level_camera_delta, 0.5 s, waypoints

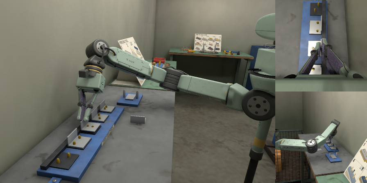R -168 301 621, -10 82 -56, -98 0 18, 2. Camera 364, 1 32 95, 100 -3 0

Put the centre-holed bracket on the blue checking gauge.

R500506500500500500510
